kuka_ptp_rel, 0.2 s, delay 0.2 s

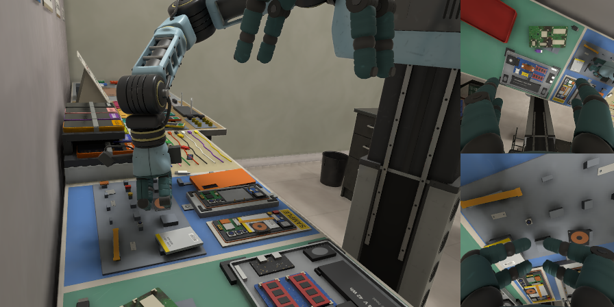R joints 56 57 -89 93 -104 66 -17, 415 -280 43, -10 8 -99, -59 -81 0, 14, tips 19 -15 109, 19 15 109, -19 15 109, -19 -15 109. L joints 89 19 -76 93 -90 104 -16, 449 22 350, 0 0 -100, 0 -100 0, 112, tips 19 66 131, 19 -66 131, -19 -66 131, -19 66 131. Torso joints 809. Base. Camera 726 201 356, -68 -66 -32, -71 70 7

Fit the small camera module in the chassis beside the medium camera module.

R: PTP_REL {A1 -0.02, A2 -0.08, A3 0.01, A4 -0.17, A5 0.02, A6 -0.01, A7 -0.09}
R: GRIP(14.3)
